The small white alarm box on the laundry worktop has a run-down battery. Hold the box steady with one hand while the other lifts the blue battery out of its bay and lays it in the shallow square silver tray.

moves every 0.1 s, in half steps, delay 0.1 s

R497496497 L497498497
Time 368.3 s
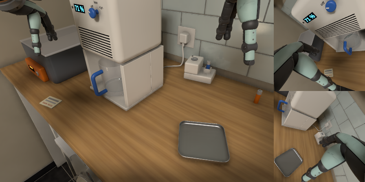C535 R536530322500600500499500600081t513490603i518589604m503590605e549546259 L440538362500600500501500400080t513510603i518411604m503410605e368512325

Lt500501500i500498500
Lt500507497i500492496m500495498
Lt500513493i500486493m500489494
Lt499516489i500482488m500483489
Lt500514489i500486489
Lt499509492i500491492m500491493
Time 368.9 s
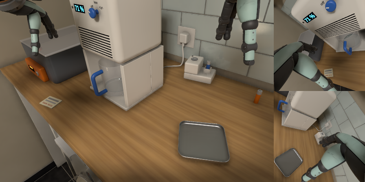C535 R536530322500600500499500600081t513490603i518589604m503590605e549546259 L440538362500600500501500400080t512525595i518396597m503397597e368512325

Lt500504496i500494494m500494495
Li500498497
Lt501501499m500498498
R497500506503498497500t500503501i500498501m500499500
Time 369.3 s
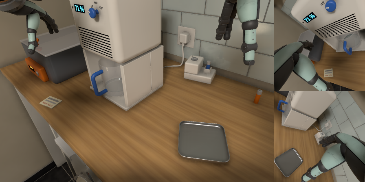C535 R536530322500600500499500600081t513490603i518589604m503590605e549546259 L440538362500600500501500400080t512531589i518390590m503389591e368512325

R500508517503494494500t500509503i500494502m500497501e507516521
R502520537507488490500t500504501i500498501m500498500e511526534
R503530558512482486500t500498500i500501500m500499500e511530531
R503538572513480482500
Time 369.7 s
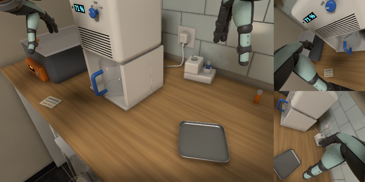C535 R537534328505600504492496600078t513495605i518585606m503587606e551551265 L440538362500600500501500400080t513531589i518390590m503389591e368512325

R503542578515478478500m500501500 L497496497
R507544579515476478500
R508544581516476479500
R508544581516476479500
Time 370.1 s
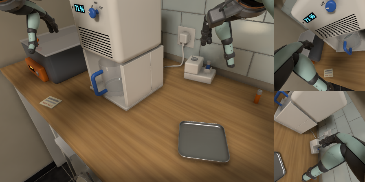C535 R539542344518597514476490597081t512491604i518587605m503588606e552553267 L440538362500600500501500400080t513531589i518390590m503389591e368512325

R508544581515476478500
R508544581513474479500
R508544581513474479500
R508542581513474479500
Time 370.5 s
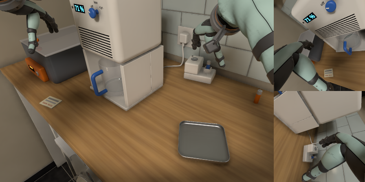C535 R541553364529592528456486589081t512491604i518587605m503588606e552554271 L440538362500600500501500400080t513531589i518390590m503389591e368512325

R505542581512474478500
R504542579510474479500
R504540576509474480500
R501538576509472480500
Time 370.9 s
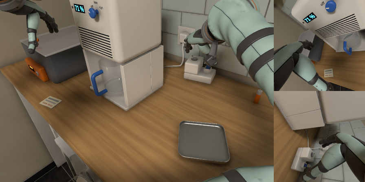C535 R543563383536584542437489577081t512491604i518588605m503588606e550550279 L440538362500600500501500400080t513531589i518390590m503389591e368512325

R499536574509472480500
R497536569509474480500e475488563
R497534566509474483500
R496528554507478487500
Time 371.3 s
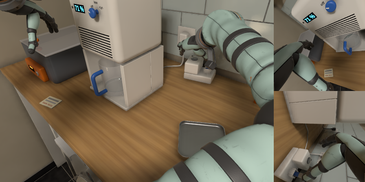C535 R543571400538575554421496561081t512491604i518588605m503588606e545546291 L440538362500600500501500400080t513531589i518390590m503389591e368512324

R495516535504484490500
R494506517503492494500
R496500504
hold
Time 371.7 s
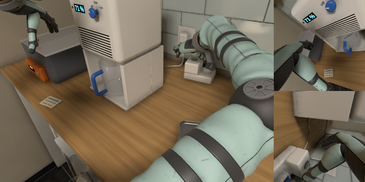C535 R543576410536571561414500551081t512491604i518588605m503588606e541546300 L440538362500600500501500400080t513531589i518390590m503389591e369512324

R497496497500500500500
R497496497
hold
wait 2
R496492493
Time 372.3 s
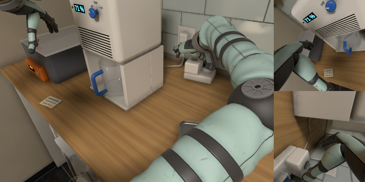C535 R543576410536571561414500551081t512491604i518587605m503588606e541546300 L440538362500600500501500400080t513531589i518390590m503389591e369512324

R496490493
hold
hold
hold
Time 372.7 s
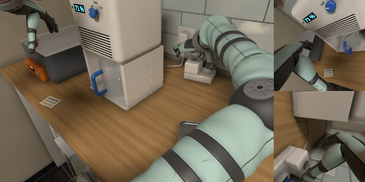C535 R543576409536571561414500551081t512491604i518587605m503588606e541546300 L440538362500600500501500400080t513531589i518390590m503389591e369512324

R500508503t500508501i500494501m500496500
R503520509
R508532517i500495500m500496500
R514542523500502500500t500504500i500497500m500496500
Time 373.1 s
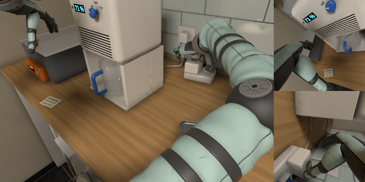C535 R544581412536571561414500551072t513499605i518581606m503584606e540547303 L440538362500600500501500400080t513531589i518390590m503389591e369512324

R514542523t500503500i500497500m500496500
R511534520t500504500i500496500m500496500
R507520513t500504500m500496500
R500510506t500504500i500497500m500495500
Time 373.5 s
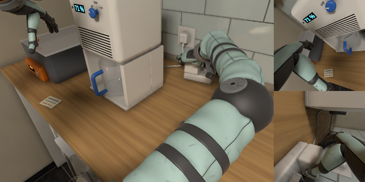C535 R547589417536571560414500551064t513502605i518577606m503580605e538550308 L440538362500600500501500400080t513531589i518390590m503389591e369512324

R497502500t500504500i500496500m500495500
Rt500504500m500495500
Ri500496500m500495500
Rt500499500i500496500m500495500
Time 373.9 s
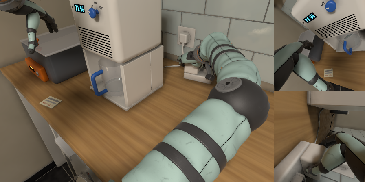C535 R547590417536571561414500551055t513506605i518573606m504574606e537551309 L440538362500600500501500400080t513531589i518390590m503389591e368512324

Rt500498500i500496500m500495500
Rt500501500i500501500m500500499
Rt500510500i500497500m500499500
Rt501519498i500491499m500497499
Rt501521498i500487499m500493499
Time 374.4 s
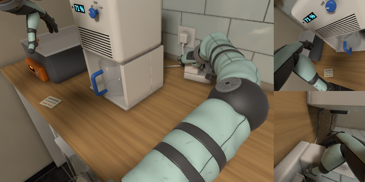C535 R547590417536571561414500551053t513506605i518571606m504571605e537551309 L440538362500600500501500400080t513531589i518390590m503389591e369512324

Rm500492499
Rt501520497i499485498m500490498 L497498497t500498502i500502502m500503502
R495494491 L500502497500500497500t500495504i500505504m500505504
R490494481t501521497 L507506496500498494500t500496504i500505504m500505504
R482492459500498500500 L513512493499496490500t500497503i500505504m500505504
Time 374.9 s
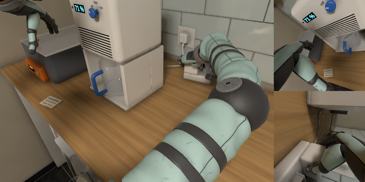C535 R547590417536571561414500551050t513508605i518570605m504570605e537551309 L441539362501600500501500400080t513529591i518393592m503392593e368512325

R472490436500496500500 L517518492497496489500t500498502i500504504m500505504
R461492421500492500500 L520522489497496486500t500498501i500504503m500504503
R452494413500490500500 L521524491497494486500t500498502
R445496411500486500500 L521526491497494486500t500497502
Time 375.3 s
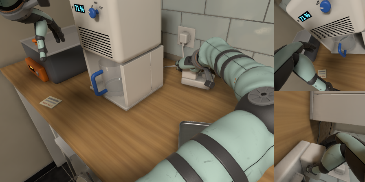C535 R542590405534571562413500549050t513508605i517570605m503570605e544548295 L445543361509600498504498400080t513526594i518398597m503398598e369514326

R441496413499480501500 L523526492499494484500
R437494417499476501500 L521526493498496483500t500497502i500504502m500503501
R432494421499472501500 L523526492496496484500t499500500i500499500m500500501
R428496425500468500500 L521524491497494486500t499500500i500499499m500499500
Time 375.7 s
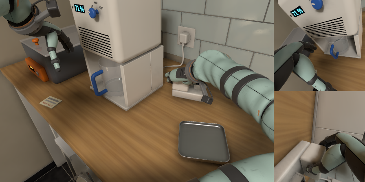C535 R528589384524570567406500534050t513508605i517570605m503570605e551553275 L452550359522597497508495400080t513522597i518401598m503400599e370517329

R428496428500466500500 L521524491497494486500
R428494428499466501500 L523524492497496486500
R428494428497466500500 L523526492499494484500
R428494428499468501500 L521526491498494483500t501500500
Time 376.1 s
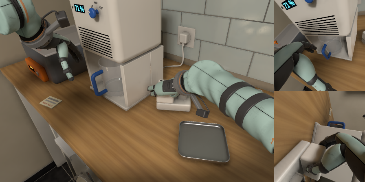C535 R512589369507570571401500510049t513508605i517570605m503570605e553557267 L458556358532595496512492401080t512522597i518400597m503398598e372519331

R429494426499470501500 L521526491496496484500
R432494424500472500500t499522497i500487499m500492499 L523524492497496486500
R435496421500474500500 L523524492499494484500
R439496422500476500500 L521524491499494484500
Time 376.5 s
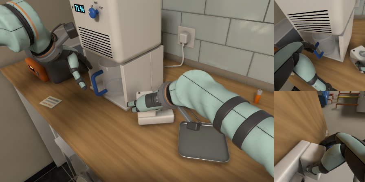C535 R498589355494570571400500491050t513508605i517570605m503570605e553561261 L463562357542591495514488402080t513522597i518400597m503398598e373522333

R443496430499478501500 L519522493499496487500
R456496445499484501500 L513516496499496490500
R474496464500490500500 L507510496499498493500
R486496480
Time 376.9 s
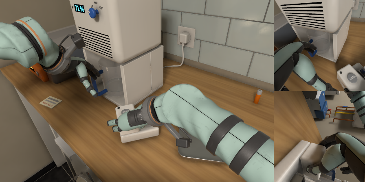C535 R486589339483570569403500476050t513508605i518570605m503570605e553565255 L469567356551586496517485402080t513522597i518400597m503398598e375525335

L500498497
hold
hold
L497496497
hold
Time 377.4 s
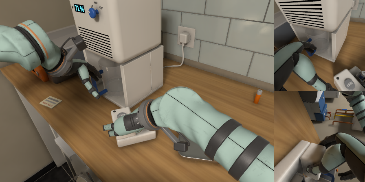C535 R485589338482570569403500474050t513508605i518570605m503570605e553565255 L469568355552585496516485402080t513522597i518400597m503398598e375525335

L496494496
R497496500 L494492494
L496494496
hold
hold
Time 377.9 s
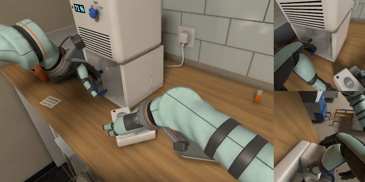C535 R485589338482570569403500474050t513508605i518570605m503570605e553565255 L469567355552585496516485402080t513522597i518400597m503398598e375525334

Rt500515498i500491499m500494499
R499494496t500504500i500497500m500498500 L499498496
Rt500499500i500501500m500501500 L500500494
R499494496t500499500i500502500m500502500 L502500493
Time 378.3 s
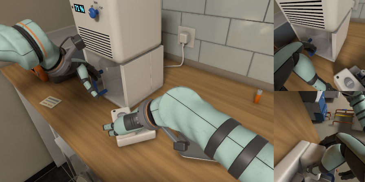C535 R485589338482570569403500474051t513507605i518570605m503570605e553565255 L469568355552585496516485402080t513522597i518400597m503398598e375525334

R500488492t500499500i500502500m500502500 L500502492
R502482487t500498500i500502500m500502500 L500502492
R503474480t500494500i500506500m500506500 L502502493
R503466475t500490500i500510500m500510500 L502502493
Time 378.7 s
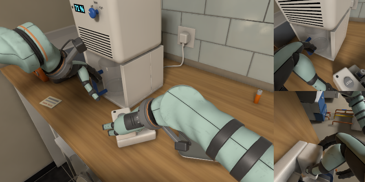C535 R485587336482570569403500475056t513504605i518573605m503573605e553567253 L470569354552585496516485402080t513522597i518400597m503398598e376525334

R506464475496502501500t500492500m500509500 L500500492
R510466479493508504500e495494486 L500500492
R516472488487514507500 L500502494
R518476496481518512500i500501500e499498496 L500502494
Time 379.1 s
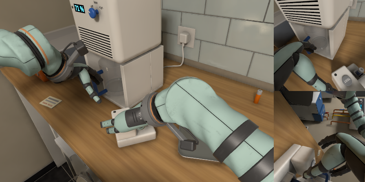C535 R487581332483572567403498477074t513495605i518582606m503583605e552567250 L470570353552585496516485402080t513522597i518400597m503398598e377525334

R521480502480522514500e501508501 L502502493
R521484505477522514500 L502502493
R518486505477522514500e501496504 L502502493
R517486503479524512500e501502504 L500502492
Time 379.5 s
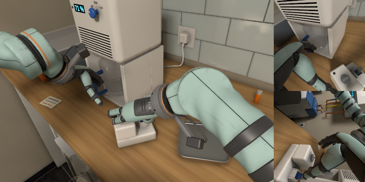C535 R493577332485582556401484497075t513495605i518583605m503583605e552567249 L471571351552585496516485402080t513522597i518400597m503398598e378525334

R515486505480524514500 L500500492
R515486507478524515500 L502500493
R515486507477524514500e501490507 L502502493
R513488507477522514500e503498511 L500502492
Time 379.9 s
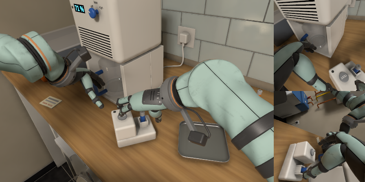C535 R497575333485588546404476516075t513495605i518583605m503583605e552566249 L472572350552585496516485402080t513522597i518400597m503398598e378525334

R511488509477522514500e503494511 L500502492
R511490509477524514500e501494510 L500502494
R510490510477524514500e503496511 L502500493
R510490510478522515500e501494513 L500502492
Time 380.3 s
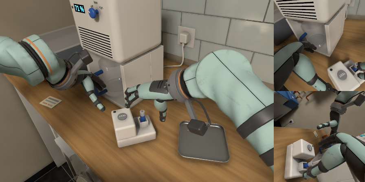C535 R500573335481594530413470540075t513495605i518583606m503583605e552565252 L472573349552585496516485402080t513522597i518400597m503398598e379525333

R508490511480522514500e501494513 L502502493
R508490511479522512500e502498517 L502502493
R507490513477522514500 L502502493
R505492511477522514500 L500502492
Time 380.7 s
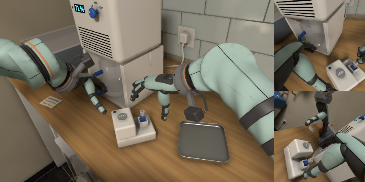C535 R502572338476595519424469557075t513495605i518583606m503583605e553564254 L473574348552585496516485402080t513522597i518400597m503398598e380525333

R505492511477522514500 L500500492
R505490514477522514500e502494520 L500500492
R504490516477522514500e502496520 L502502493
R504490516477522514500 L502502493
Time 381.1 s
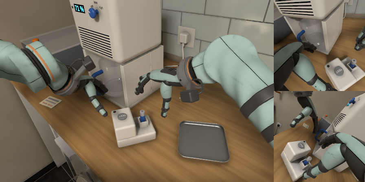C535 R503571341467594506438474574075t513495605i518583606m503583605e553561257 L474575347552585496516485402080t513522597i518400597m503398598e381525333

R505492517477522514500 L502502493
R504490516477522514500e501494521 L502500493
R504488516477522514500 L500502492
R507488519477522514500 L500502492
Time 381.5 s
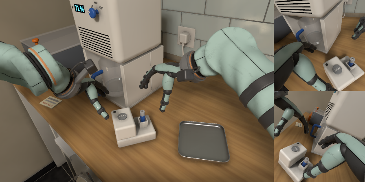C535 R505569344457590495454483587075t513495605i518583606m503583605e553559261 L475576346552585496516485402080t513522597i518400597m503398598e382525333

R505488520477522511500 L502502493
R505488517479520509500 L500500494
R503490511484514510500e500496520 L500500494
R500490506491508505500e501504516
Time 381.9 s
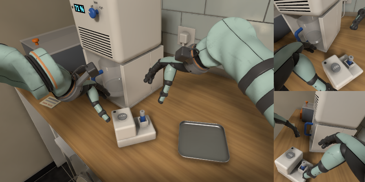C535 R506567349447584487470496595075t513495605i518583606m503583605e552556265 L475577345552585496516485402080t513522597i518400597m503398598e383525332

R499494501496504501500
R499496499
hold
hold
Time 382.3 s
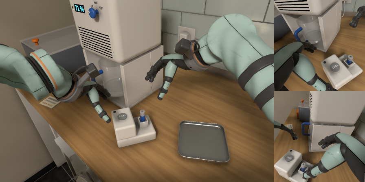C535 R506566350445582485474500597075t513495605i518583606m503583605e552557267 L475577344552585496516485402080t513522597i518400597m503398598e383525332

Le500512508
Le501532521
L497498497e501548530
Le505558531
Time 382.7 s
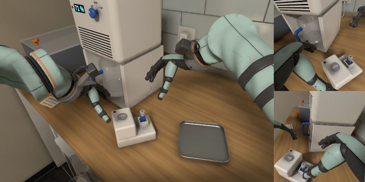C535 R506566350445582485474500597075t513495605i518583606m503583605e552557267 L475577344552585496516485402080t513522597i518400597m503398598e383528334

R497498497t500505500i500495500m500495500 L501504499t500495503i500503503m500506504e508554526
R497502497t500511500i500489500m500489500 L507514499e514538514
R494506497t500511500i500489500m500488500 L514526495i500505503m500506503
R492512494t500510500i500490500m500488500 L521542493t500498501i500507504m500506503
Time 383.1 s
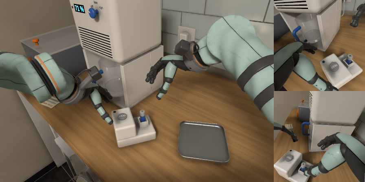C535 R506567350445582485474500597056t513504605i518573606m503574605e552556266 L477581344552585496516485402080t513518599i518403600m503404602e386539339

R489516494t500508500i500496500m500495500 L523550495i500507504m500506503
R489518497t500503500i500496500m500495500 L520542498t500499500i500506503
R489518497500502500500t500502500i500496500 L513532499t500498501i500506503m500505501
R489518494t500500499i500499500m500499500 L507520496t500497502i500505502m500505501
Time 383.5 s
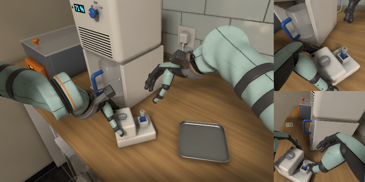C535 R504572350444582486475500597043t513511605i518567606m503566606e553557265 L482591344552585496516485402080t513516600i518410604m503410605e391545339

R489518494t500506499i500496499m500498499 L503508494t500497502i500501500
R489518494t499500500i500499500m500499500 Lt499501499i500499499m500505500
R490518496t500506500i500495500m500498500 Lm500505500
R493518496t500499500i500501500m500501500 Lm500504500
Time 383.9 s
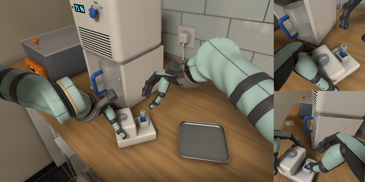C535 R502577349444582486475500597038t513514605i518564605m503565605e553558264 L482592344552585496516485402080t514518599i518409603m504416605e391546339

R493512496m500501500 L500502497m500505500
R493508496t500498500 Lm500505500
Lt499495502i500503501m500501500
R497498497 Lt499489504i500507502m500502500
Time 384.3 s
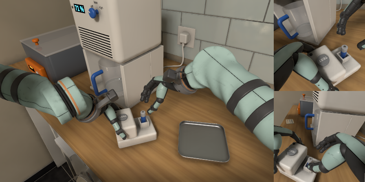C535 R501580348444582486475500597040t513513604i518566605m503566605e553559263 L483592344552585496516485403080t514519599i518410604m504419605e392546339

Lt499483505i499511503m500504500
Lt498484504i499511503m500506500
L500502497500500500500
Lt497488503m500507500
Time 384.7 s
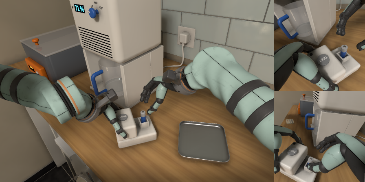C535 R501580348444582486475500597040t513513604i518566605m503566605e553559263 L483592344552585495516484403080t515513601i518412605m504418605e391546339

hold
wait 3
Lt496489502
R500498500
hold
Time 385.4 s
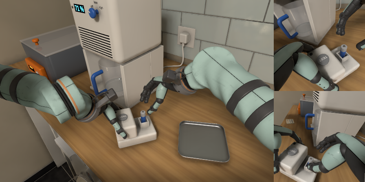C535 R501580348444582486475500597040t513513604i518566605m503566605e553559263 L483592343552585494516484403080t515514602i518410604m504417605e391546340

hold
hold
hold
Lt495491502
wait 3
R494508497t500505500i500495500m500495500
R492520494
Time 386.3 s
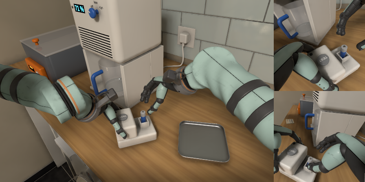C535 R501580348444582486475500597040t513513604i518566605m503565605e553559263 L483592344552585495516484403080t514514601i518411604m504418605e391546340

R490522493t500505500i500495500m500495500
R492520494t500504500i500495500m500495500
R490516496t500504500i500495500m500495500
R493510498t500504500i500495500m500495500
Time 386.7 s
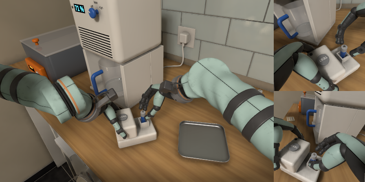C535 R499586347444582486475500597026t513519605i518558605m503558605e553560262 L483592343552585495516484403080t514515601i518411604m504418605e391546340

R496504499t500504500i500495500m500495500
Rt500504500i500495500m500495500 Lt495490502i500512503
Rt500504500i500495500m500495500
Rt500504500i500495500m500495500
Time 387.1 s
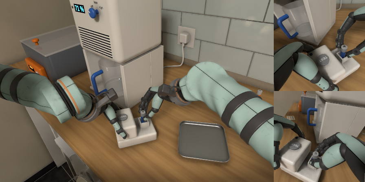C535 R498587347444582486475500597016t513523605i518553605m503552605e553560262 L483592344552585495516484403080t514514601i518411604m504418605e391546340

Rt500505500i500495500m500495500
Rt500505500i500495500m500495500
Rt499500500i500499500m500495500
Rt500503499i500497499m500499499
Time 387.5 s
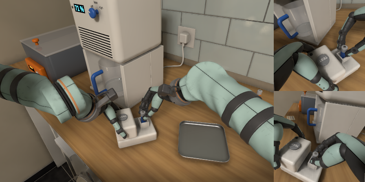C535 R498587347444582486475500597009t513526605i518549606m503547606e553560262 L483592344552585495516484403080t514514601i519412604m504418605e391546339

Rt500508498i499495498m500499499
Rt501513496i499493497m500498498
hold
Ri500492498m500497499
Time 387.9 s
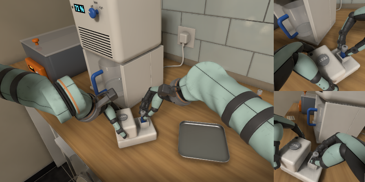C535 R498587347444582486475500597007t513528605i518548605m503547605e553560262 L483592344552585495516484403080t514514601i519412604m504418605e391546340

R499496499
R499492499i499491497m501496498
R499484499
R499470499 Lt495491502m501508501
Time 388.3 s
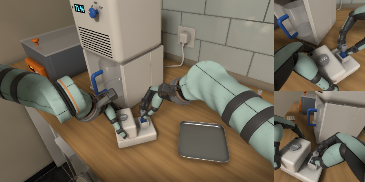C535 R498586347444582486475500597007t513528604i518548606m504547605e553560262 L483592344552585495516484403080t514514601i519412604m504418605e391546340

R499458499t501509498i499493498
R500446497m500497499
R500440497
R499452499i500493497
